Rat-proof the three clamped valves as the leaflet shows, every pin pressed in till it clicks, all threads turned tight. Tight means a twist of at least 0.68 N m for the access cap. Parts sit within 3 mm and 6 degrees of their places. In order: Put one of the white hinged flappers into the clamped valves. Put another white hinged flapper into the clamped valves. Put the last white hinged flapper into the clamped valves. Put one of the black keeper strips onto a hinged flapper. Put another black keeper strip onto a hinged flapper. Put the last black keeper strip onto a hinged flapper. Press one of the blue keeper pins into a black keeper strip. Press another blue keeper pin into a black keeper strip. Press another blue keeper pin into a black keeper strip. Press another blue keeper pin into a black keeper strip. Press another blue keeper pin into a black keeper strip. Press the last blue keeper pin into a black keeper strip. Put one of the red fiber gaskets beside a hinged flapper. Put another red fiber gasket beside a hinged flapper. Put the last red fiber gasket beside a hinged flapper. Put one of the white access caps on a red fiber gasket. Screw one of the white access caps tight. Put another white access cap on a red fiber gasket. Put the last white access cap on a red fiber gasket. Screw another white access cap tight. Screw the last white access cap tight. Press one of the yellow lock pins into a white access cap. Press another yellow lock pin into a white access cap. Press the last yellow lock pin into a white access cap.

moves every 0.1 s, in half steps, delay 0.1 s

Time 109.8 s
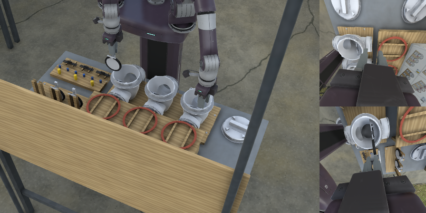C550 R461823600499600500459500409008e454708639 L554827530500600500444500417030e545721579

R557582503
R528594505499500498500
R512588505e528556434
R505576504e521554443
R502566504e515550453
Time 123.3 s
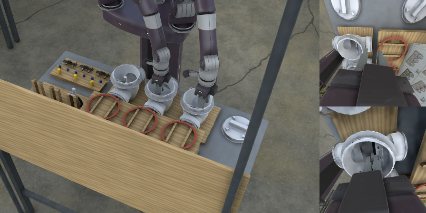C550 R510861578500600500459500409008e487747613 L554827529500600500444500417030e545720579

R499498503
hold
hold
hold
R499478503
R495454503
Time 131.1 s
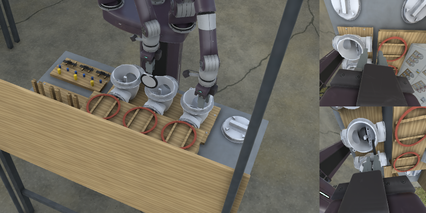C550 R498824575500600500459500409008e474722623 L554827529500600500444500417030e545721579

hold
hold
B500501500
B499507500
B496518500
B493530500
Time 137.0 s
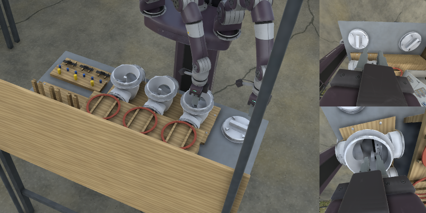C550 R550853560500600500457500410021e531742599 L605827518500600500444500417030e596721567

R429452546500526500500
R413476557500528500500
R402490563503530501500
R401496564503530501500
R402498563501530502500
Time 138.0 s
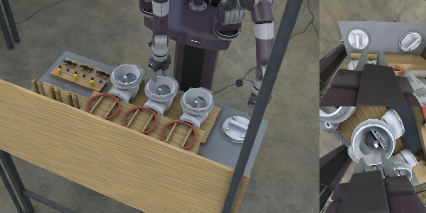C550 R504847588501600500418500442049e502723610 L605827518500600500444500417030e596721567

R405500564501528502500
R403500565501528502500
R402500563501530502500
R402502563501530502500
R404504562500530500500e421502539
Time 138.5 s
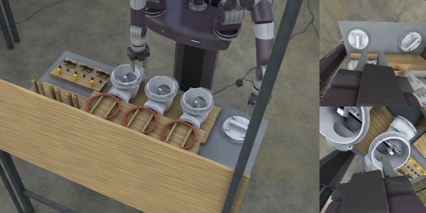C550 R481847602500600500407500463049e487722614 L605827518500600500444500417030e596721567

R404504562500528500500e425506550 Le499500503
R405506559500528500500e425508550
R403512560500530500500e423514547 Le499496498
R403518560500530500500
R403522560501530502500
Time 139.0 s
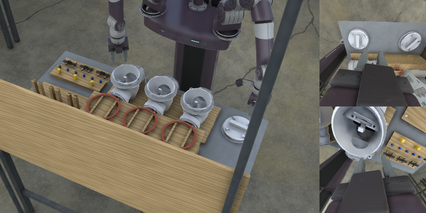C550 R454850619501600500400501491049e464724629 L605827518500600500444500417030e596721567

R406528561501530502500
R408532560501530502500
R407534558501528502500
R409538559501528502500
R408544557501530502500
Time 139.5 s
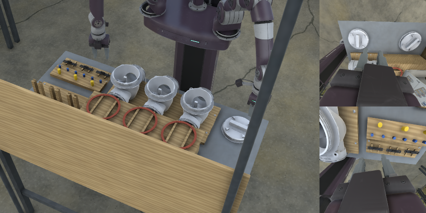C550 R433857633501600500401501514049e449731638 L605827518500600500444500417030e596721567

R414550555502530504500
R422556550502528504500
R436560542501524502500
R453560531501520502500
R470556521502516504500
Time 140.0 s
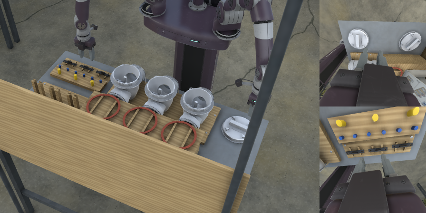C550 R413871645502600500407502538049e434746648 L605827518500600500444500417030e596721567

R488546511
R496534505499504503500
R501518502
hold
hold
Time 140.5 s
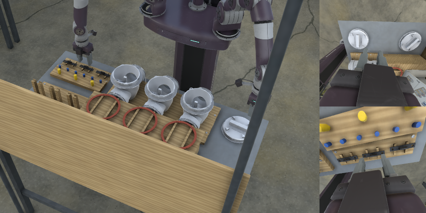C550 R410881647500600500410500543049e430757650 L605827518500600500444500417030e596721567

hold
hold
R500514504500498500488
R499528507
R501534506
R500530504
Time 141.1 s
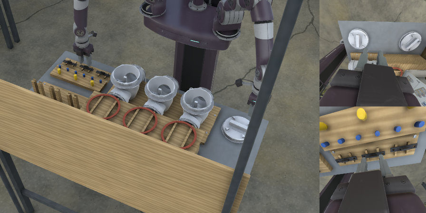C550 R410885647500600500409500542037e429761650 L605827518500600500444500417030e596721567

R501526502
R501520502
R503510501
R501502502
hold
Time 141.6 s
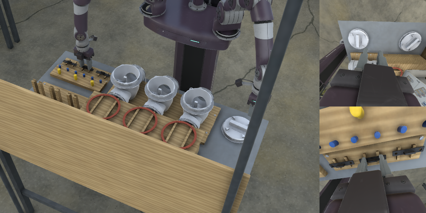C550 R410890648500600500409500542037e428766650 L605827518500600500444500417030e596721567

R501498502500500500462
hold
hold
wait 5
R503498501
hold
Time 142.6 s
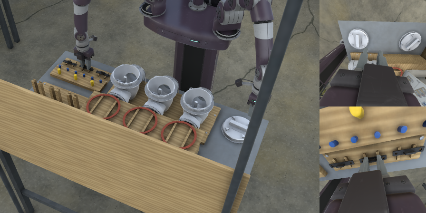C550 R410890648500600500409500542025e428766650 L605827518500600500444500417030e596721567

hold
hold
R503480501
R504458498
R507430496
R516412491
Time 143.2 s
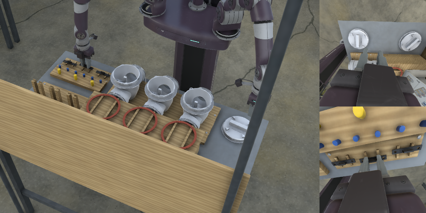C550 R411884647500600500409500542025e430758650 L605827518500600500444500417030e596721567

R529400482
R543400474
R557408466
R566416459501498497500
R572424453
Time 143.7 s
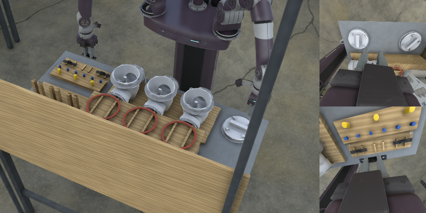C550 R421860641499600500409499542025e443734645 L605827518500600500444500417030e596721567

R578432450
R584442449
R589452446499500498500
R592462443
R593472442
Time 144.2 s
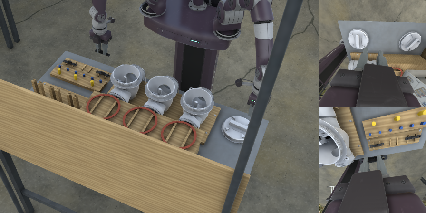C550 R439846628499600501409499542025e458722638 L605827518500600500444500417030e596721567

R595482441
R596490438499500498500
R596494438
R597496440
R597498440
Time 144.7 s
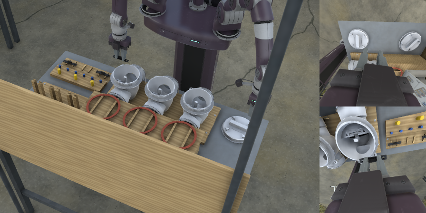C550 R464841612499600501409498542025e476717627 L605827518500600500444500417030e596721567

R596498438
R598498437
R598500437499498498500
R597500440
R596500438
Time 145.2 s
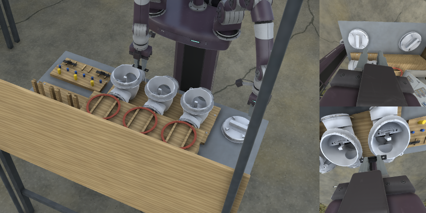C550 R491841594498600501409498541025e497719616 L605827518500600500444500417030e596721567

R596500438
R596500438
R596498438
R598498437
R598500437
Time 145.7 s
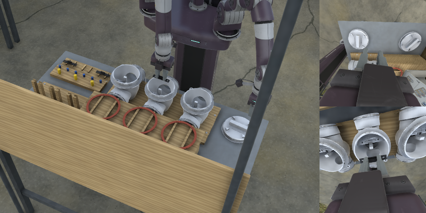C550 R516841578499600501409499541025e512724610 L605827518500600500444500417030e596721567

R598502437
R598502437
R596504438
R588514445
R575526454
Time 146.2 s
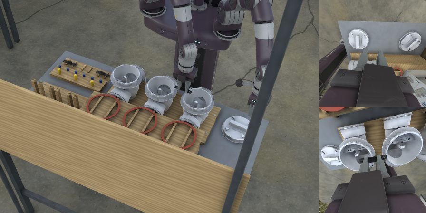C550 R539842563499600501409499541025e523731604 L605827518500600500444500417030e596721567

R553540468
R532550480
R514546492
R504534500
hold
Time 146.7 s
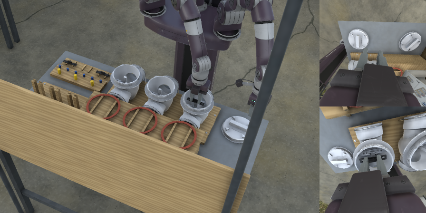C550 R551853555500600501409500541025e530746598 L605827518500600500444500417030e596721567

R499504503
hold
R499500503500498500500
hold
hold
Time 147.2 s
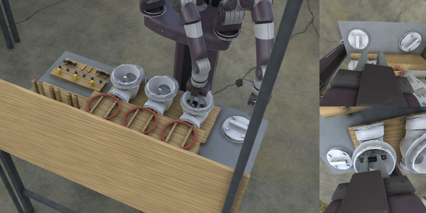C550 R551854555500600500408500540025e530746598 L605827518500600500444500417030e596721567

hold
hold
R497498504
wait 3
R498510501
R497524499500502500500
R497528499
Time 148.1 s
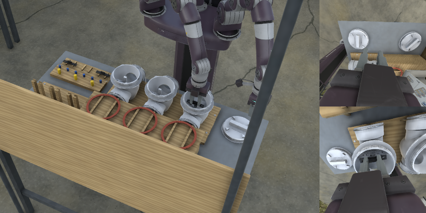C550 R551856555500600501408500540025e531748597 L605827518500600500444500417030e596721567

R498522501
R498512501
R497506499
hold
hold
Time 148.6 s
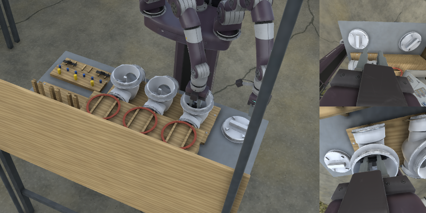C550 R551860554500600500409500541025e531751596 L605827518500600500444500417030e596721567

hold
R497502504500500500510
R497502504500500500509
hold
hold
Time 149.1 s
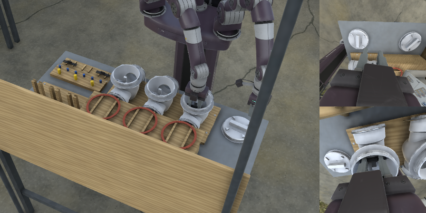C550 R550861554501600500409500541034e531751596 L605827518500600500444500417030e596721567

R499496503
hold
hold
hold
R499478503
R494456506
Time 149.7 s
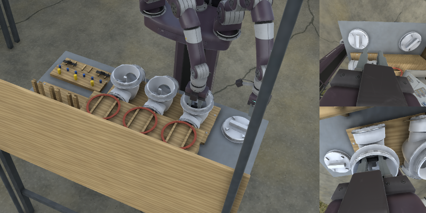C550 R550860554500600501409500541034e531751596 L605827518500600500444500417030e596721567

R476438515
R453434531501500502500
R429450546
R413474557501500502516
R404492562
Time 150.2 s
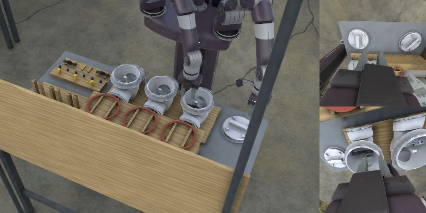C550 R537847562500600500409500541042e522735602 L605827518500600500444500417030e596721567

R402496563
R403498565
R403498565
R404498562
R404498562
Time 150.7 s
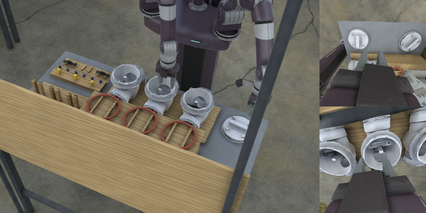C550 R512846577500600500409500541050e508726608 L605827518500600500444500417030e596721567

R405500564500500500500
R403500565
R402500563
R404500562
R404502562
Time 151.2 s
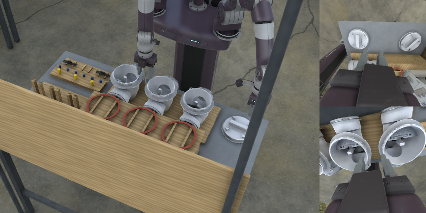C550 R488847593501600500409501541050e491723614 L605827518500600500444500417030e596721567

R404502562
R404504562
R404506562
R404510562
R404512562
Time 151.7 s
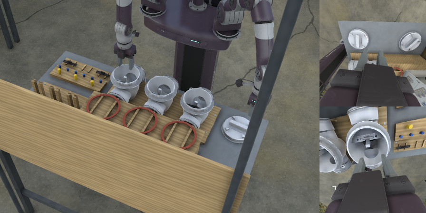C550 R466848607500600500409500541050e476723620 L605827518500600500444500417030e597721567

R404516562
R403518560500500500500
R404518558
R405522559
R406526561
